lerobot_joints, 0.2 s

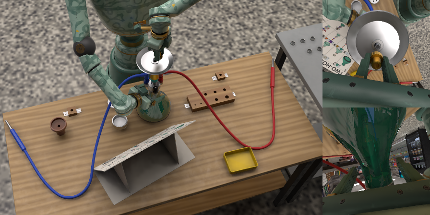R joints 43 10 -61 39 141 -95 93, 388 -6 142, -42 81 -41, -89 -46 0, 90. L joints 115 9 -114 98 133 -82 150, 403 4 411, 0 1 -100, -71 70 1, 27. Torso joints 450. Base. Camera 1442 -379 1719, -51 20 -84, 32 95 3
{"right_j1.pos": 42.6, "right_j2.pos": 9.7, "right_j3.pos": -60.7, "right_j4.pos": 38.6, "right_j5.pos": 141.3, "right_j6.pos": -94.5, "right_j7.pos": 92.9, "right_grip.pos": 81, "left_j1.pos": 114.6, "left_j2.pos": 9.2, "left_j3.pos": -113.6, "left_j4.pos": 98.5, "left_j5.pos": 133.0, "left_j6.pos": -81.8, "left_j7.pos": 149.9, "left_grip.pos": 25, "t1.pos": 450.0, "forward.pos": 0.0, "left.pos": 0.0, "turn_left.pos": 0.0}

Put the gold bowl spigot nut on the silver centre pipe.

{"right_j1.pos": 42.7, "right_j2.pos": 9.4, "right_j3.pos": -60.6, "right_j4.pos": 38.0, "right_j5.pos": 141.4, "right_j6.pos": -94.8, "right_j7.pos": 92.7, "right_grip.pos": 76, "left_j1.pos": 114.6, "left_j2.pos": 9.2, "left_j3.pos": -113.6, "left_j4.pos": 98.5, "left_j5.pos": 133.0, "left_j6.pos": -81.9, "left_j7.pos": 149.9, "left_grip.pos": 20, "t1.pos": 450.0, "forward.pos": -0.1, "left.pos": 0.0, "turn_left.pos": 0.0}
